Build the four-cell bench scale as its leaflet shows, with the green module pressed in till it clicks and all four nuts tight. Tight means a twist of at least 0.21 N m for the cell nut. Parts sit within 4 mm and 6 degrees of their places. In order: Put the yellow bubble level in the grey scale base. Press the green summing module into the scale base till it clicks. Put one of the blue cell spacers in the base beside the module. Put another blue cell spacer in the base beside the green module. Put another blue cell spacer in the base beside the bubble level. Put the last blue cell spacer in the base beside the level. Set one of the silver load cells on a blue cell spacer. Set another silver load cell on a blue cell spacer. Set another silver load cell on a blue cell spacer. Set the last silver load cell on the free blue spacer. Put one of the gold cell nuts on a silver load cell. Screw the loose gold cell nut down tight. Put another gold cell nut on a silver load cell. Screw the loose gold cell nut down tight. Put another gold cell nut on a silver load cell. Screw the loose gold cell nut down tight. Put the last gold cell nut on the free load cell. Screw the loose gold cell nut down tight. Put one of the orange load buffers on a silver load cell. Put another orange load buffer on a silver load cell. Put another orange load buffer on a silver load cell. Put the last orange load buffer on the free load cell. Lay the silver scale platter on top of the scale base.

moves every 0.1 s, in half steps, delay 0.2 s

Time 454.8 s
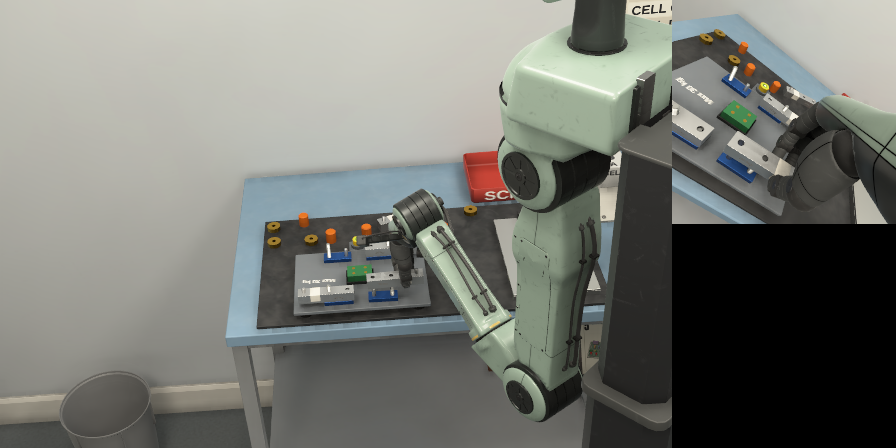C535 R509781607499600502497498600018t519538648i531575650m508575650r487552568e559766515

R500512500498504504500
R500516500
R500518500
R500518500
R500516500
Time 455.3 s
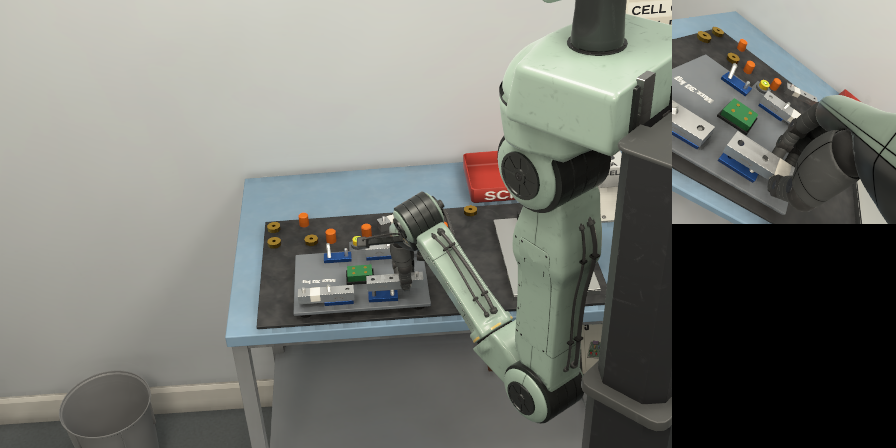C535 R509783607498600501499499600018t519538648i531574650m508575650r487552568e560766515

R500514500
R500512500
R500506500
hold
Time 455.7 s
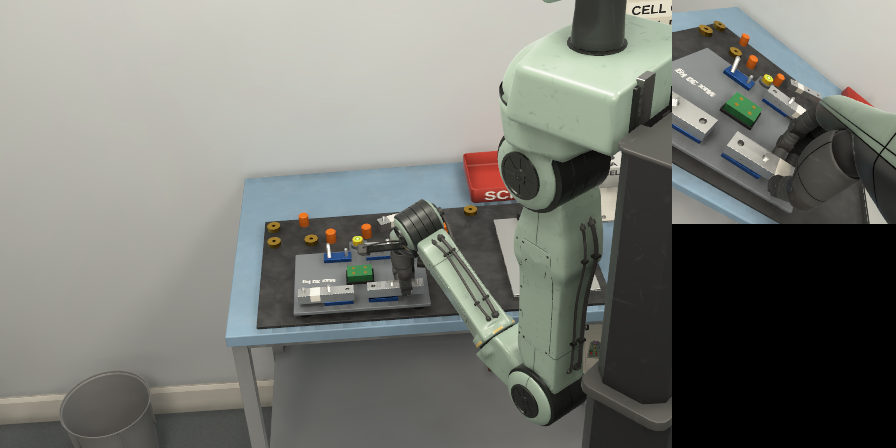C535 R509787607498600501499499600018t519538648i531574650m508575650r487552568e561766513

hold
Rt501515496i499492498m500493497
Rt501500500i500499500m500499500
Rt500499500i500501500m500501500
R500502500
Rt500500499i500501500m500501500
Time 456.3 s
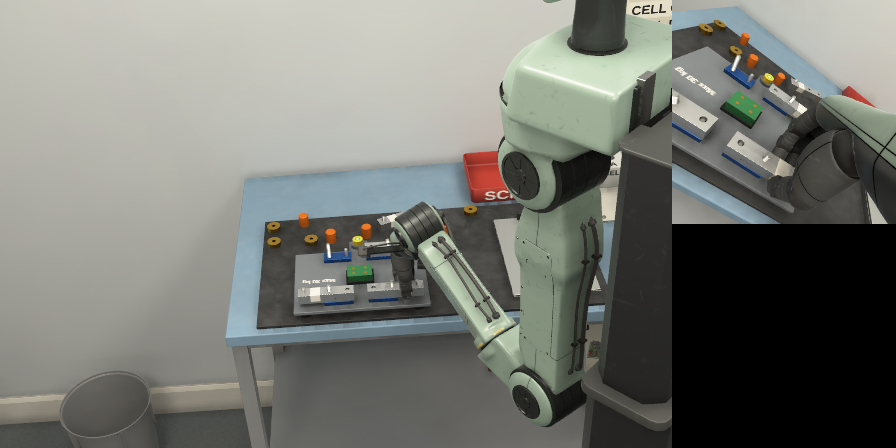C535 R509788607498600502499498600020t519536649i531575650m508576650r487552568e561766513

Ri500501500m500501500
Rt500496500i500505500m500505500r500500501
Rt500492501i500507500m500507500r500498505
Rr500499506
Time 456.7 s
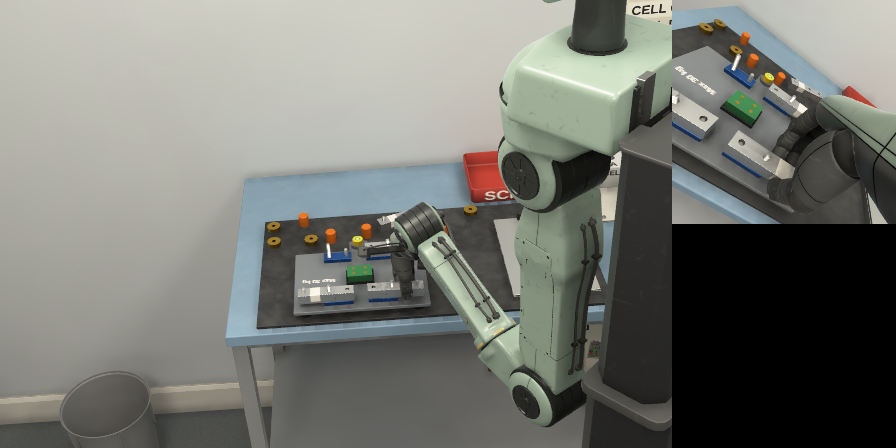C535 R509788607498600501499499600023t519535648i531577650m508577650r487552568e561766513

Rt500497500r500499506
Rr500499506
Rr500498505
Rr500499504
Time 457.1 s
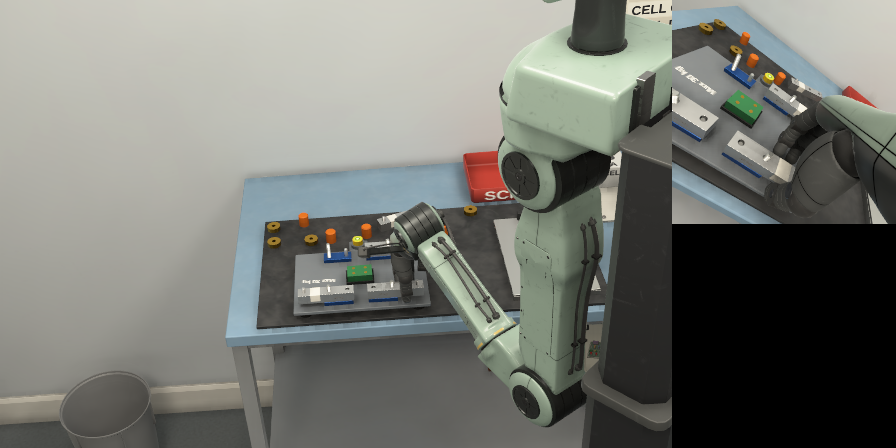C535 R509788607498600501499499600036t519528649i531584650m508584650r487550575e561766513

hold
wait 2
R500494500
R500484500
R500466504
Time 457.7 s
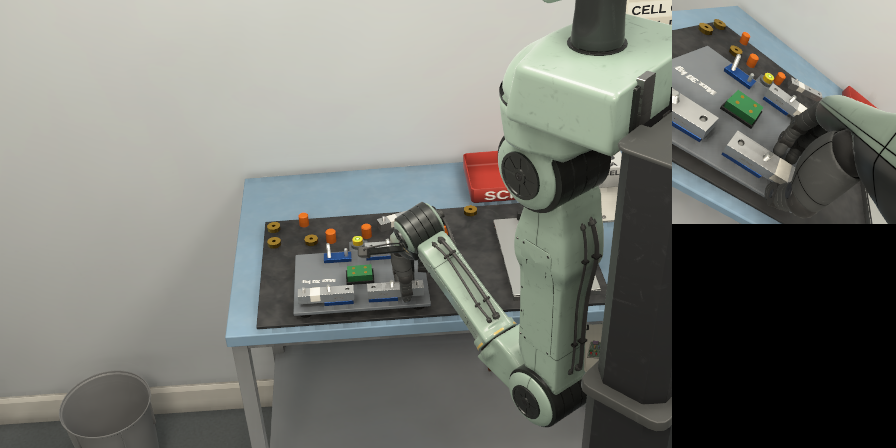C535 R509788607498600501499499600036t519529648i531584650m508584650r487549579e561766513

R499448515500498500500
R500448533500494500500
R501460558498490499500
R500478580499488497500
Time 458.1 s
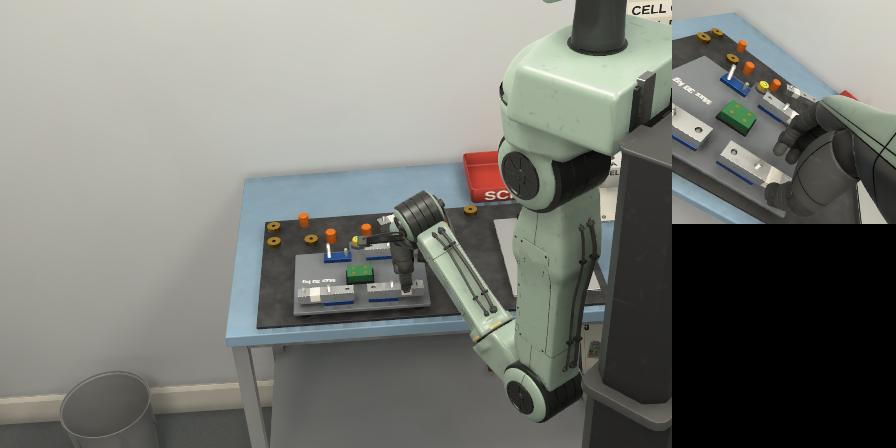C535 R509781609497600502498498600036t519529648i531584650m508584650r487549579e559766516

R499492595501486498500
R499498604500486500500
R500498606500486500500
R500500606501484498500
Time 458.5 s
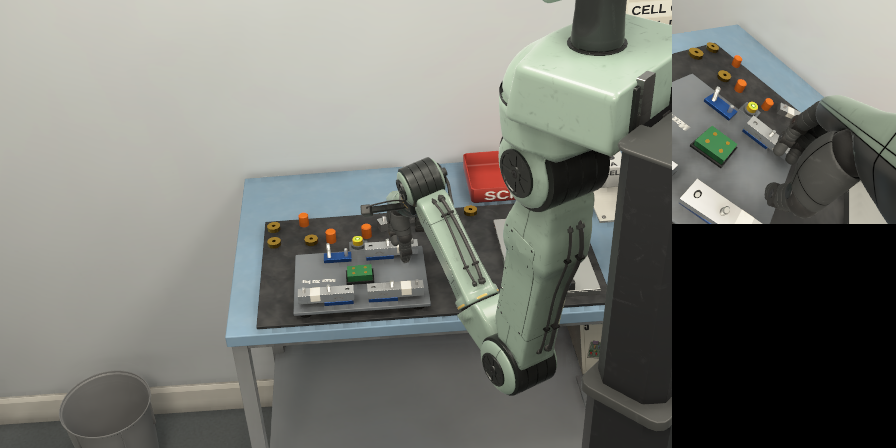C535 R509775625498600501489499599036t519529648i531584650m508584650r487549579e551765531

R500500606503484499500
R500500606502484501500
R501500605502484501500
R499504599503486499500
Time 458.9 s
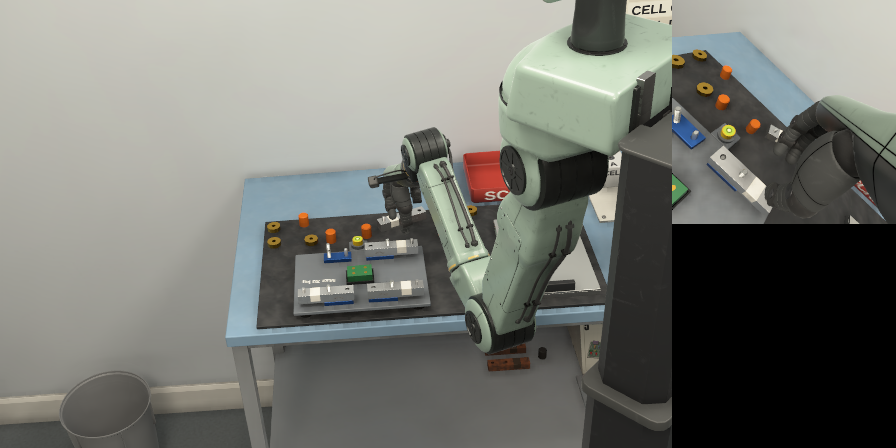C535 R509775649499600499477500597036t519529648i531584650m508584650r487549579e546760550

R498510588503488499500
R499524568502490501500
R501542545502494501500
R500548524
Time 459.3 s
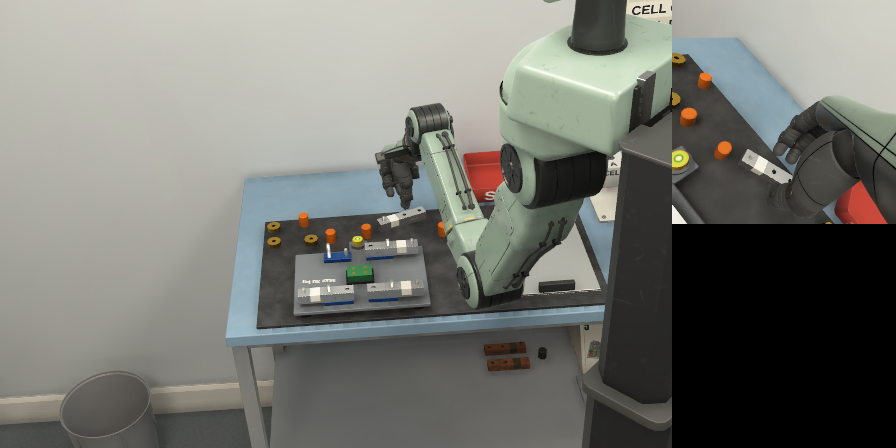C535 R509776671500600499466501594036t519529648i531584650m508584650r487549579e545751568

R498540508
R498524499
R499510497503500499500
hold
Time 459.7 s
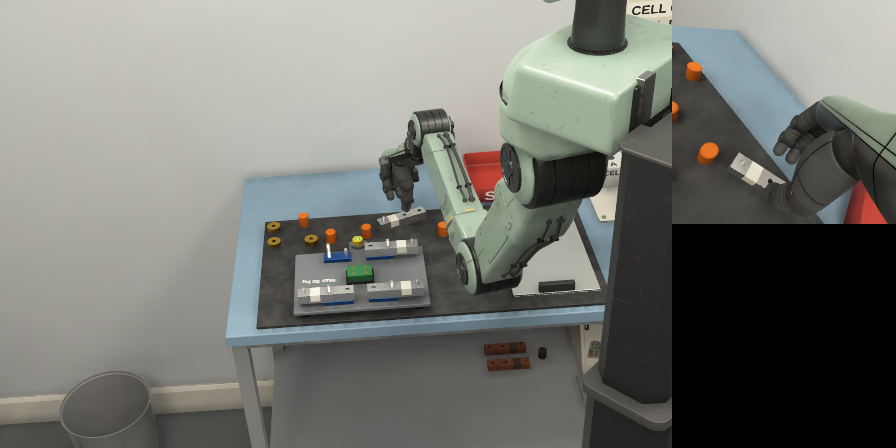C535 R509785677500600499463501593036t519529648i531584650m508584650r487549579e545749571

hold
R501510498
R501520498
R501532498
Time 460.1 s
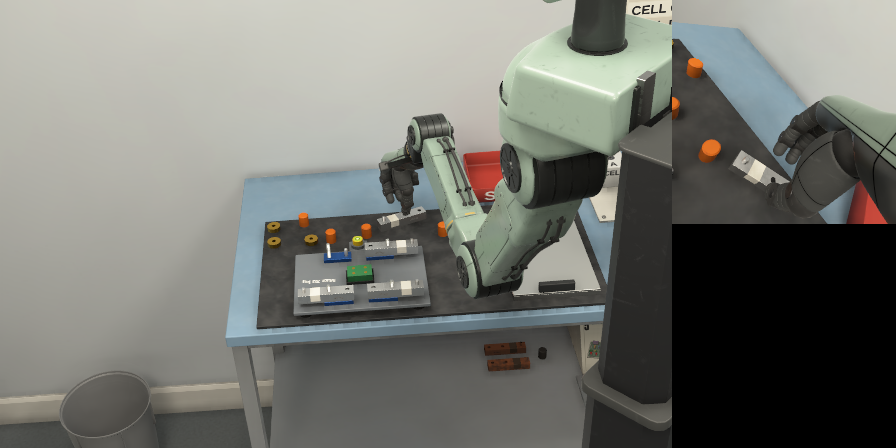C535 R509786677500600500463500593036t519529648i531584650m508584650r487549579e545750570

R501538498
R500534500
R500522500
R500510500
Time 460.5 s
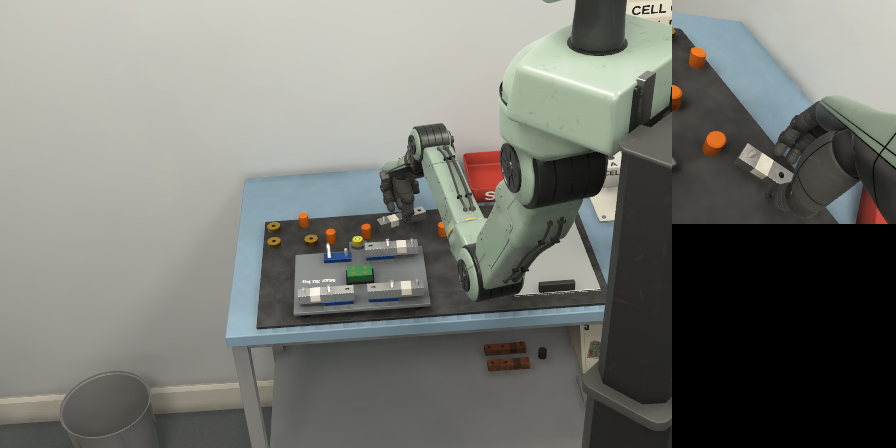C535 R510793677500600499463501593036t519529648i531584650m508584650r487549579e545751569

hold
hold
Rt500501501i499497500m500498500
Rt500504501i499494500m500495500
Rt500505500i500494500m500495500
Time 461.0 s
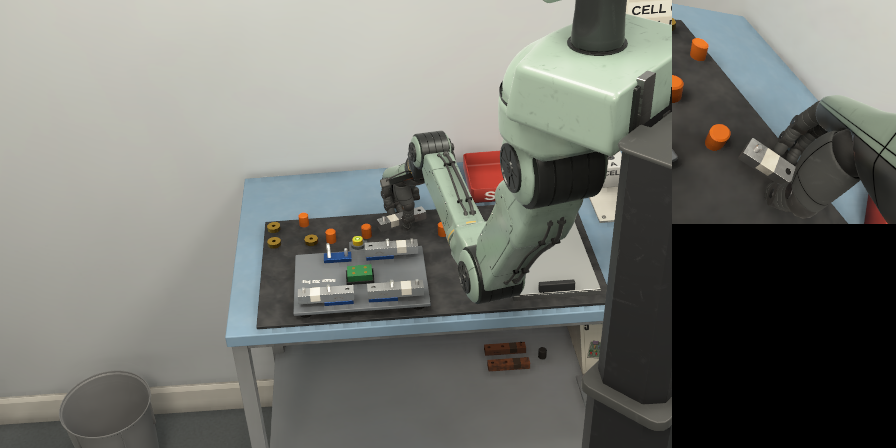C535 R510796677500600500463500593036t519529648i531584650m508584650r487549579e545751568

Rt500506500i500494500m500494500
Rt500506500i500494500m500494500
Rt500505500i500499500m500494500
Rt500501499i500498499m500499499
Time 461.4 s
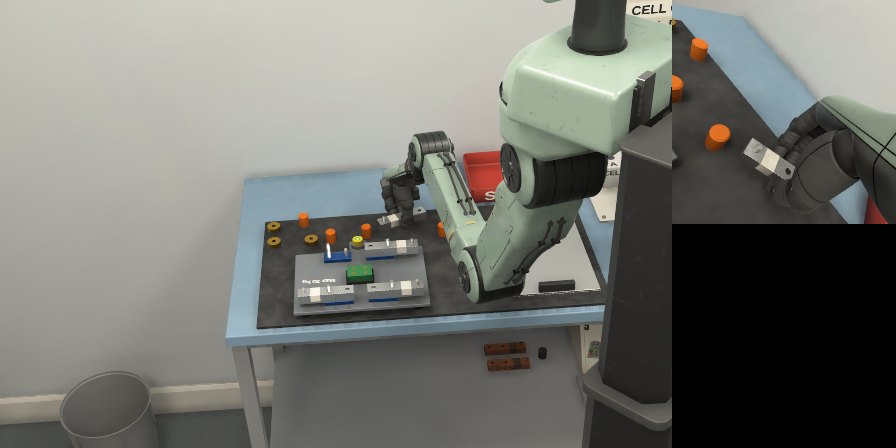C535 R510796677500600500463500593025t519533649i531577650m508578650r487549579e545751568

Rt501512496i499493497m499495497r500500499
Rt502524492i498487496m499489495r500500496
Rt503532488i498484495m499485494
Rr500500496
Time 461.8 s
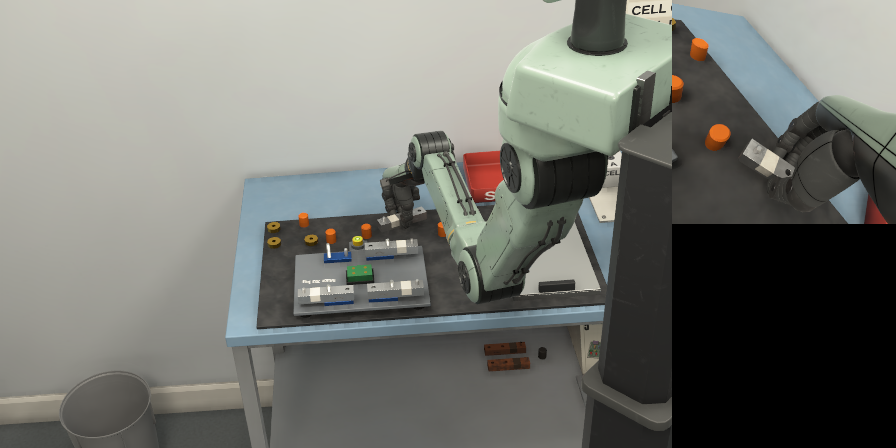C535 R510796677500600500463500593019t519536648i531575650m508575649r487549579e545751568

Ri498484495r500500497
Rr500500497
Rr500501497
hold
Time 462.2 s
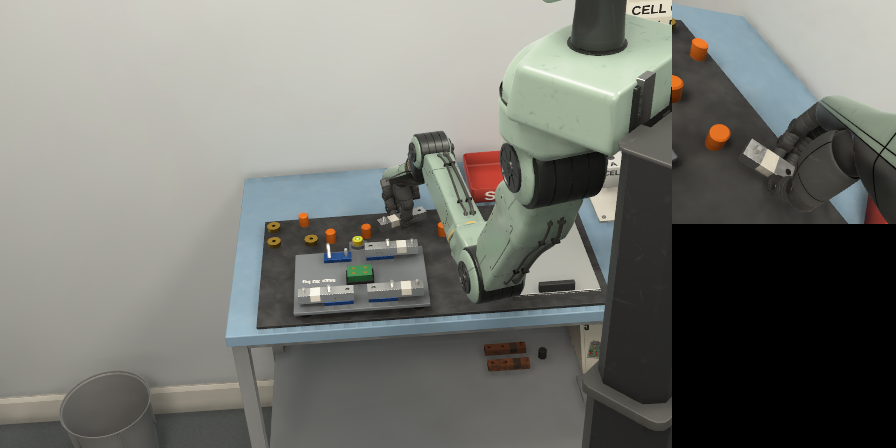C535 R510796677500600500463500593018t519537648i531574650m508575650r487549574e545751568

Rt504530489r500501497
R500498500
R498488499r500501497
R497474496
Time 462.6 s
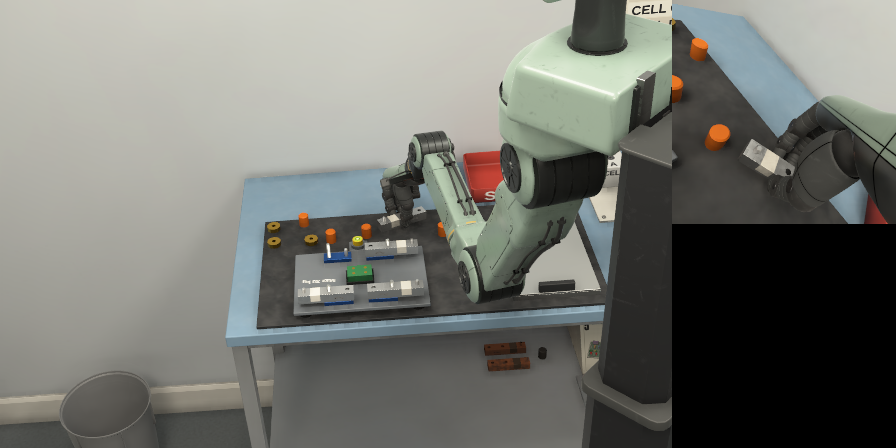C535 R510796677500600500463500593018t519537648i531574650m508575650r487550570e545751568

R486450487500502500500
R474430476500506500500
R454424458500510500500
R436432443500514500500
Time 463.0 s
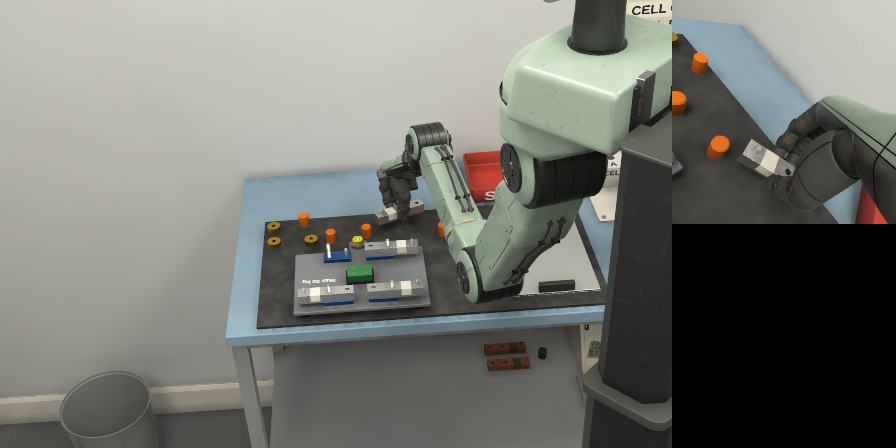C535 R508788675500600500465500594018t519537648i531574650m508575650r487551568e545751568

R425454433500518500500
R421476429498520499500
R420490426498518499500
R418496426497518501500
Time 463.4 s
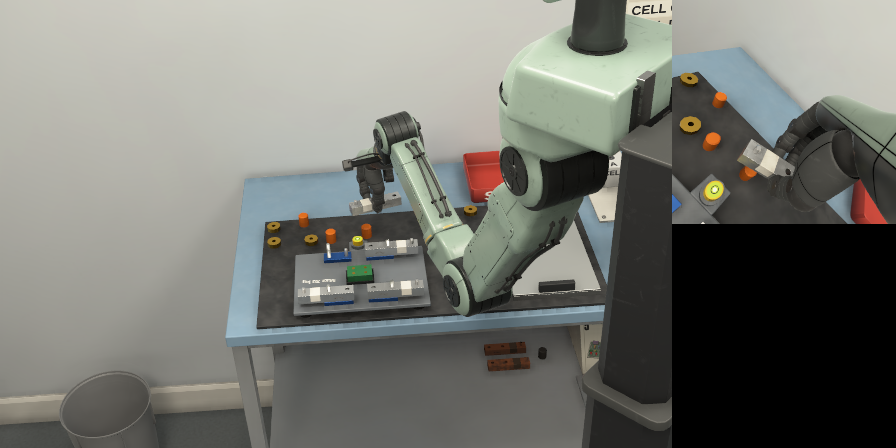C535 R494775663500600501476499597018t519537648i531574650m508575650r487551568e539753563

R423500430497518501500
R428500437500518500500
R443506448500514500500
R460512463498508499500
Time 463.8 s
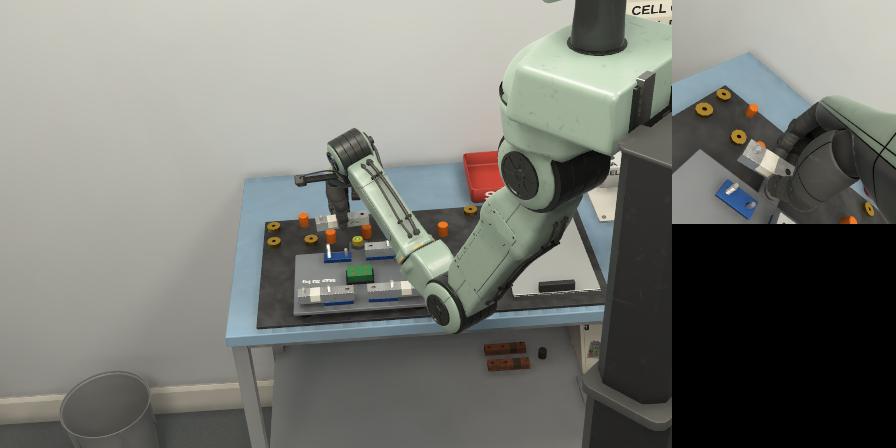C535 R476774647499600501490499600018t519537648i531574650m508575650r487551568e531754556

R478518481498504499500
R492520494
R499514497
hold
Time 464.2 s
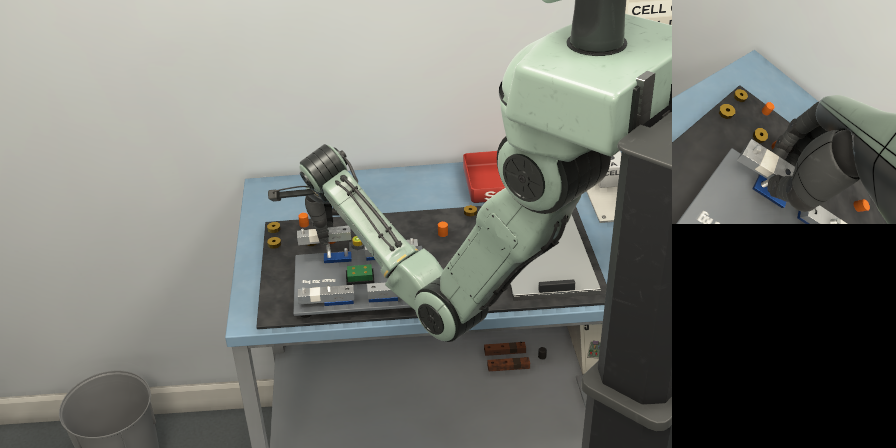C535 R469778640500600501497499600018t519537648i531574650m508575650r487551568e527755552

R500498500
hold
hold
R500500500502504501500
R500502500504506502500
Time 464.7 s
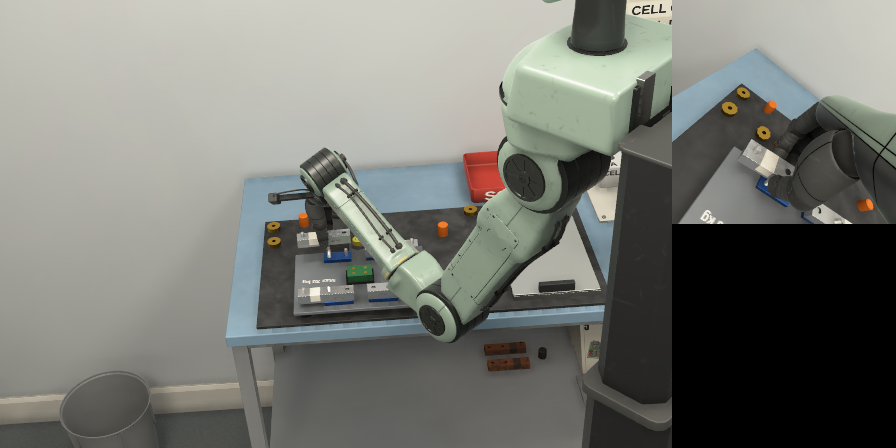C535 R468779640500600500496500600018t519537648i531574650m508575650r487551568e527755551

R501506498
R500508500502502501500
R500508500
R500506500
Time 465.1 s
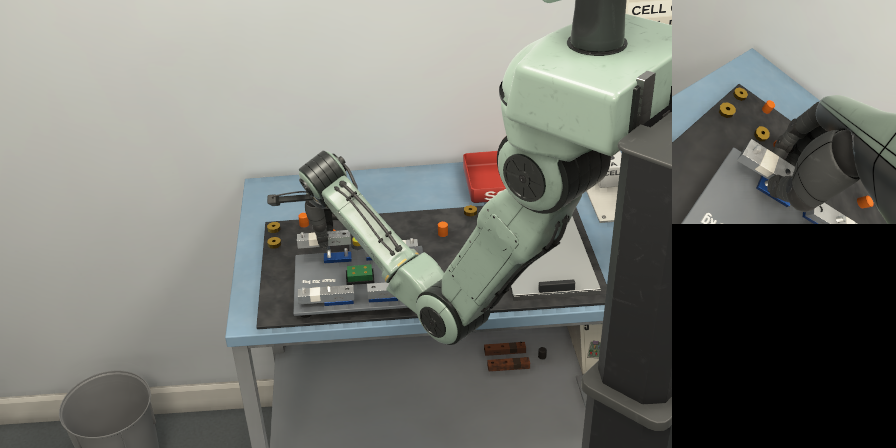C535 R468779640499600502499498600018t519537648i531574650m508575650r487551568e527755550

hold
R500500500i497483494r500501499
hold
hold
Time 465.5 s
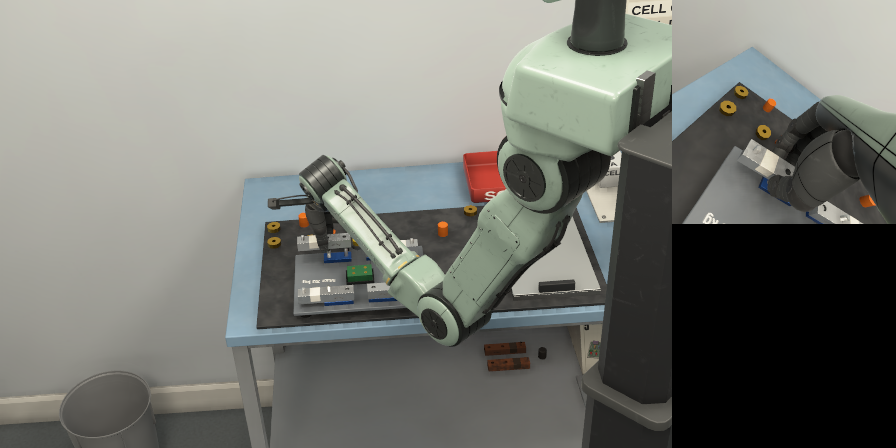C535 R468781640499600502500498600018t519537648i531574650m508575650r487551567e528756550

R500504500
R500510500
R500516500
R500518500
R500520500
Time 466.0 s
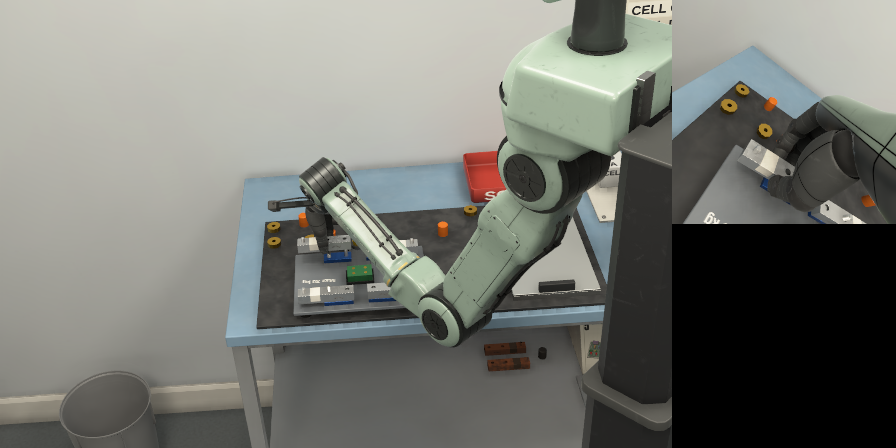C535 R468783640499600502500498600018t519537648i531574650m508575650r487552567e528756549

R500518500
R500514500
R500512500
hold
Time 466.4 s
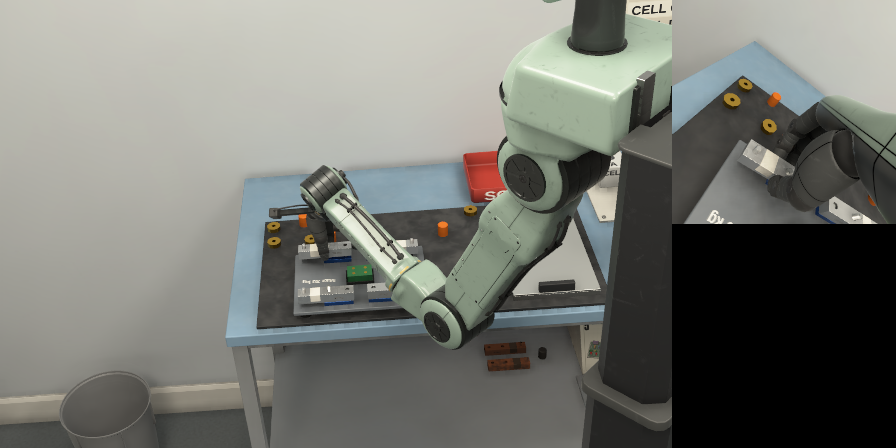C535 R468787640499600502500498600018t519537648i531574650m508575650r487552567e529756549

R500502500
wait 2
Rt502516495i498491497m500493497
Rt500499500i500499500m500499500
Ri500501500m500501500
hold
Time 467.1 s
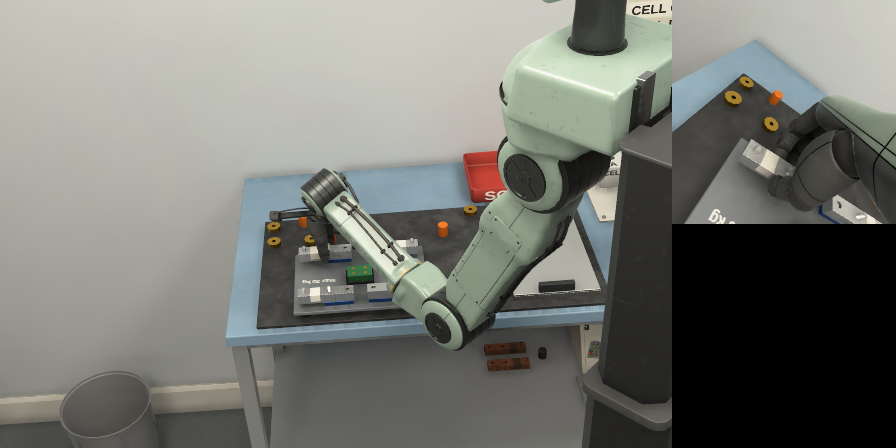C535 R468788640499600502500498600018t519537648i531574650m508575650r487552567e529757548

Rt500501500i500501500m500501500
Rt500500499i500501500m500501500
Rt500496500i500505500m500505500r500500501
Rt500492500i500510500m500509500r500498506
Rt501492501r500496508
Rm500504500r500497508
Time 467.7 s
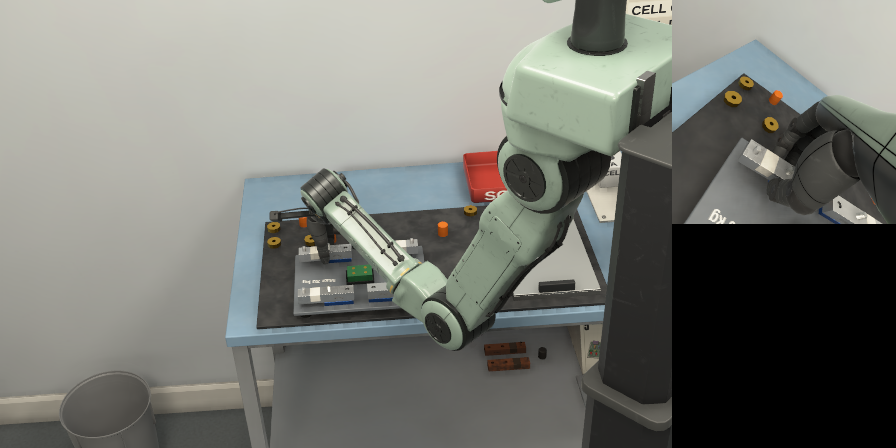C535 R468788640499600502500498600027t519533648i531579650m508580650r487552568e529757548

Rt500499500i500501500r500499506
Rr500500504
hold
Rr500500502
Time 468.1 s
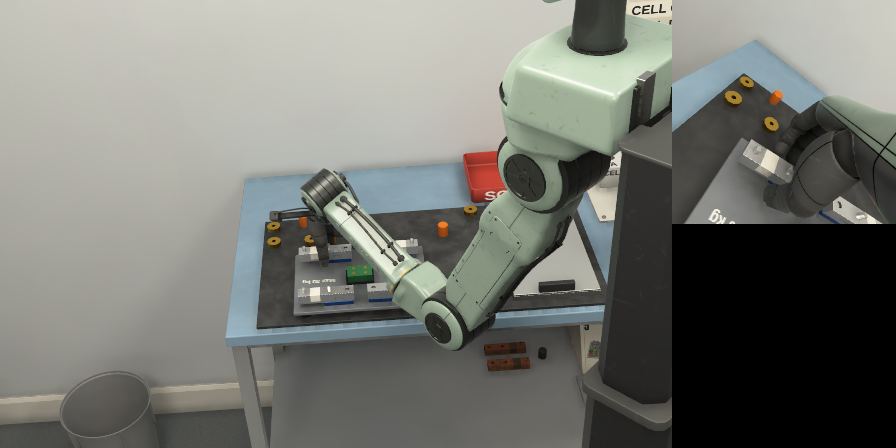C535 R468788640499600502500498600040t520527649i531586650m508585650r487548577e529757548

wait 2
R500494500
R500484500
R499470502
R496458503498498499500
